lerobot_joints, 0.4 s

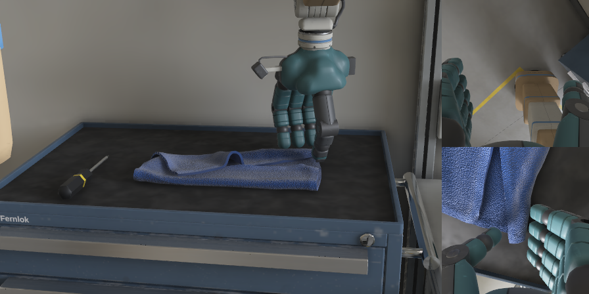R joints -15 75 59 85 -67 -16, 244 -804 39, 5 -3 -100, 93 -35 5, 45, tips 0 -37 180, 43 34 184, 14 34 184, -14 34 184, -43 34 184. L joints 49 13 57 15 -104 97, 652 241 98, 0 0 -100, 0 -100 0, 156, tips 0 97 180, 43 -93 183, 14 -93 183, -14 -93 183, -43 -93 183. Torso joints 728. Camera -586 -41 407, 79 -53 -32, -56 -82 -3
{"right_j1.pos": -14.7, "right_j2.pos": 75.1, "right_j3.pos": 59.0, "right_j4.pos": 85.4, "right_j5.pos": -67.2, "right_j6.pos": -15.7, "right_grip.pos": 29, "right_thumb_x.pos": 0.0, "right_thumb_y.pos": -37.0, "right_thumb_z.pos": 180.2, "right_index_x.pos": 42.7, "right_index_y.pos": 33.8, "right_index_z.pos": 183.8, "right_middle_x.pos": 14.2, "right_middle_y.pos": 33.8, "right_middle_z.pos": 183.8, "right_ring_x.pos": -14.2, "right_ring_y.pos": 33.8, "right_ring_z.pos": 183.8, "right_little_x.pos": -42.7, "right_little_y.pos": 33.8, "right_little_z.pos": 183.8, "left_j1.pos": 49.3, "left_j2.pos": 13.1, "left_j3.pos": 56.6, "left_j4.pos": 15.0, "left_j5.pos": -104.4, "left_j6.pos": 97.1, "left_grip.pos": 100, "left_thumb_x.pos": 0.0, "left_thumb_y.pos": 96.6, "left_thumb_z.pos": 180.2, "left_index_x.pos": 42.7, "left_index_y.pos": -93.4, "left_index_z.pos": 183.4, "left_middle_x.pos": 14.2, "left_middle_y.pos": -93.4, "left_middle_z.pos": 183.4, "left_ring_x.pos": -14.2, "left_ring_y.pos": -93.4, "left_ring_z.pos": 183.4, "left_little_x.pos": -42.7, "left_little_y.pos": -93.4, "left_little_z.pos": 183.4, "t1.pos": 728.4}

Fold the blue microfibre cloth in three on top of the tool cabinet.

{"right_j1.pos": -14.3, "right_j2.pos": 74.4, "right_j3.pos": 58.6, "right_j4.pos": 84.5, "right_j5.pos": -67.0, "right_j6.pos": -15.9, "right_grip.pos": 29, "right_thumb_x.pos": 0.0, "right_thumb_y.pos": -37.3, "right_thumb_z.pos": 180.2, "right_index_x.pos": 42.7, "right_index_y.pos": 34.0, "right_index_z.pos": 183.8, "right_middle_x.pos": 14.2, "right_middle_y.pos": 33.4, "right_middle_z.pos": 183.8, "right_ring_x.pos": -14.2, "right_ring_y.pos": 34.0, "right_ring_z.pos": 183.8, "right_little_x.pos": -42.7, "right_little_y.pos": 34.0, "right_little_z.pos": 183.8, "left_j1.pos": 49.2, "left_j2.pos": 13.1, "left_j3.pos": 56.7, "left_j4.pos": 15.1, "left_j5.pos": -104.4, "left_j6.pos": 97.1, "left_grip.pos": 100, "left_thumb_x.pos": 0.0, "left_thumb_y.pos": 96.6, "left_thumb_z.pos": 180.2, "left_index_x.pos": 42.7, "left_index_y.pos": -93.4, "left_index_z.pos": 183.4, "left_middle_x.pos": 14.2, "left_middle_y.pos": -93.4, "left_middle_z.pos": 183.4, "left_ring_x.pos": -14.2, "left_ring_y.pos": -93.4, "left_ring_z.pos": 183.4, "left_little_x.pos": -42.7, "left_little_y.pos": -93.4, "left_little_z.pos": 183.4, "t1.pos": 728.5}
